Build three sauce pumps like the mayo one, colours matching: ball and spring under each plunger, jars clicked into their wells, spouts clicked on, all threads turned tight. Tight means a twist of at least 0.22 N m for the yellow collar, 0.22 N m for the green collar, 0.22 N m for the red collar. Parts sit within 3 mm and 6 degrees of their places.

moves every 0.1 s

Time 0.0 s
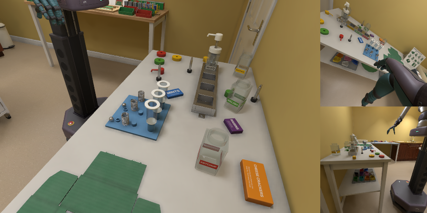C540 R408541416500600500588500453096t515488623i521606624m504606625r487607622l472604602e385426485

R500499501
hold
Re501503504
Re502506507
Re503510511
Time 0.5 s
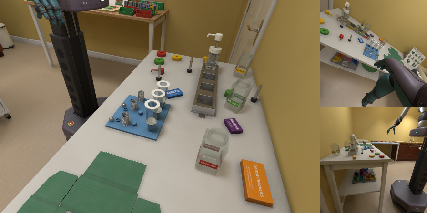C540 R408541416500600500589500453096t515488623i521606624m504606625r487607622l472604602e385426486

Re504513513
R500498501e504516516
Re505518517
Re504519517
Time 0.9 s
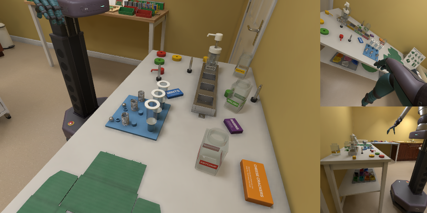C540 R408541416500600500589500453096t515488623i521606624m504606625r487607622l472604602e386431490

Re504519516
R500500500e503518514
Re503516511
hold
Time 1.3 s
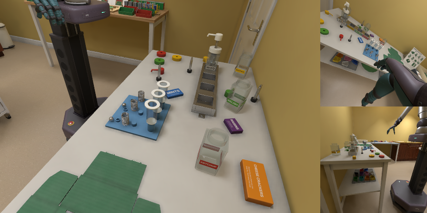C540 R408541415500600500588500453096t515488623i521606624m504606625r487607622l472604602e387437495

R499500501e501508505
hold
hold
hold
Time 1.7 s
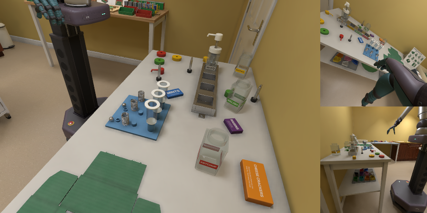C540 R408541416500600500589500453096t515488623i521606624m504606625r487607622l472604602e388439497

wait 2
Rr500499500
Ri501500500m501500500r500480501l501492504
Ri502500500m502500500r501448487l503463506
Rr502437457l507439486
Rr502458447l506446460
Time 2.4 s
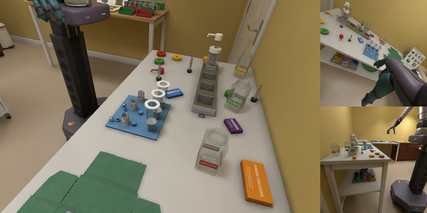C540 R408541416500600500589500453096t515488623i522605624m505606625r488568617l473580609e388439497

Ri501500500r502485460l505473455
Rr501499487l501496473
Rr500500498l500500491
Rr500500498
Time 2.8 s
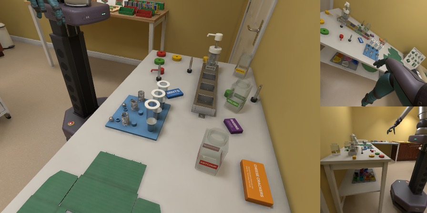C540 R408541416500600500588500453096t515488623i524605624m506606625r490540570l479539563e388439497

Rr500501497l500500498 B505496502
Rr500500498 B512489507
Rr500500498l500500498 B522481512
Rr500500499l500500498 B530474515
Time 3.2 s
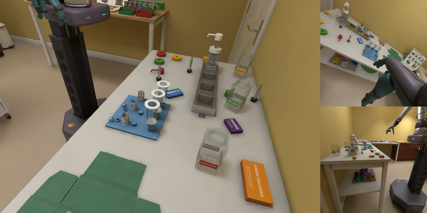C540 R410541413500600500589500455096t515488623i524605624m506606625r490540567l479539561e390439491

B538468519
B543464522
B548461524
B550459525
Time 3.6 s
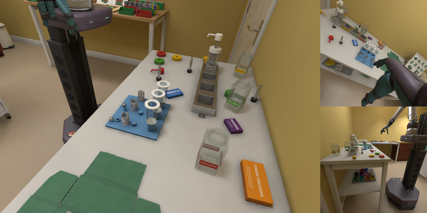C540 R428541391500600500592500461096t515488623i524605624m506606625r490540566l478539560e402439470

R501500500 B551458526
B550459526
B547461525
B543464523
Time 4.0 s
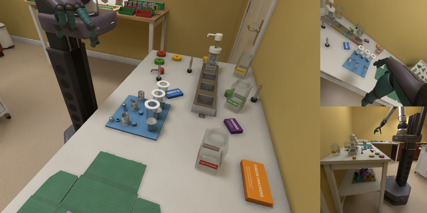C540 R451542369500600500595500468096t515488623i524605624m506606625r490540566l478539560e418439447

B537468520
B530474516
B522481511
B514489507
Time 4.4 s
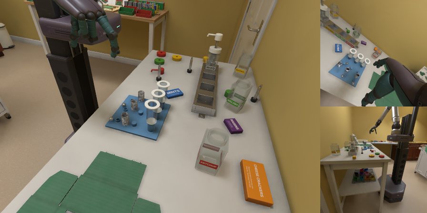C540 R465542357500600500596500473096t515488623i524605624m506606625r490540566l478539560e428439432

hold
hold
hold
hold
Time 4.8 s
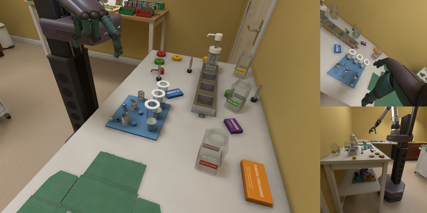C540 R466541356500600500596500473096t515488623i524605624m506606625r490540566l478539560e430439431

hold
hold
hold
hold
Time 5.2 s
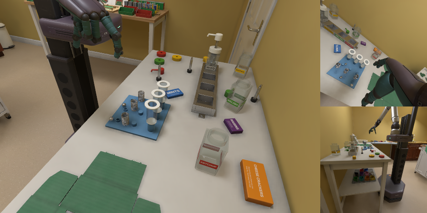C540 R467541356500600500596500473096t515488623i524605624m506606625r490540566l478539560e430439431

R507502497t500506501i500491501m500493500
R517505492t500512501i500486501m500488500
R532509485t500513501m500488500
R544513479500501500500t500506500i500496500m500495500
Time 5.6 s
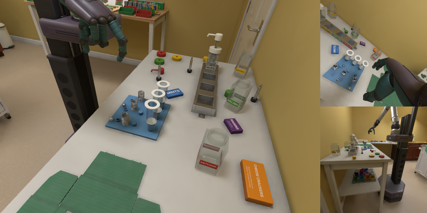C540 R473543353500600500596500473078t515500624i524592625m506594625r490540566l478539560e431440428

R554515474
R560516471t500510501i500495501m500495500r500500499l501500499
R562517470t500502500i500499500m500497500r499500500l501500500e524520463
R563517470499501500500t500512500i500495500m500495500r500500499l500500499e527523463
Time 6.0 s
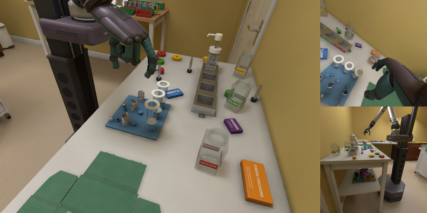C540 R492549344499600501596501473070t515505625i524590626m506591625r490540566l479539559e438445417

R563518470t500497499i500502499m501500500r500500501l500501500e530526465
R563517470499502499500t500496500e534529467
R563518470l500500501e537532469
R562517470t500497500i500501500m500501500e539534472
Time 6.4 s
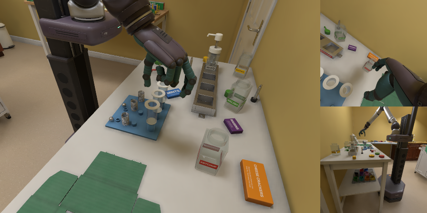C540 R513555335500600501596500471074t515502625i524591625m507591625r490540566l479539560e449454406

R562517471e540538474
R562517471499501500500e541542476
R561517471e541546478
R558517472e540549480
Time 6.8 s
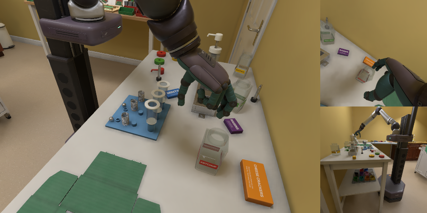C540 R534560326499600500595501470074t515502624i524591625m507591625r490540567l478539560e463467399

R546520479499501499500e532544483
R530523486e522535487
R515521493e512523491
R505516497e506514494
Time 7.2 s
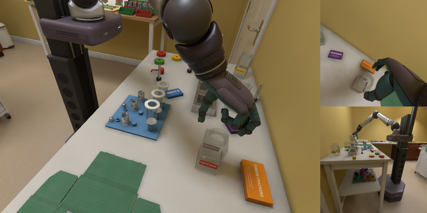C540 R544567321500600500595500470074t515502624i524591625m507591625r490540567l478539560e472479394

R501509500e502507496
Re501503498
hold
hold
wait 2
